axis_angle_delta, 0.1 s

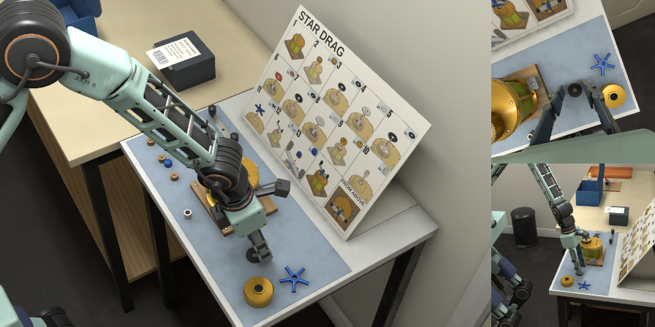R 540 -146 824, 26 -5 -96, -19 -98 0, 45. Base. Camera 116 -679 1857, 38 52 -76, 81 -58 1

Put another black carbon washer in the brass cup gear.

position: 0.0 0.0 -0.9
base: 0.0 0.0 0.0
